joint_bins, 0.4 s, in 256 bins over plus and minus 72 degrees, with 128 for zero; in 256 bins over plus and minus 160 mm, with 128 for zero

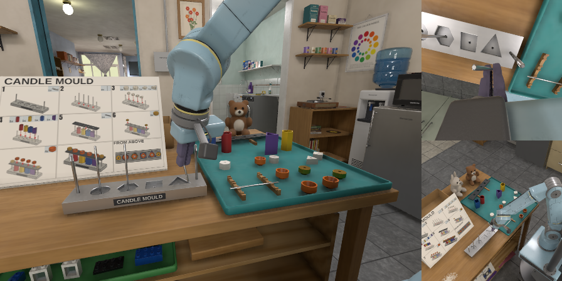R joints -26 9 21 124 -30 36 29, 377 283 87, 31 14 -94, 41 -91 0, 3. Torso joints 349. Base. Camera -26 321 232, 94 -23 -25, -24 -97 -1

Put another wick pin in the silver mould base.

92 132 102 129 79 124 203 0 129 128 128 128
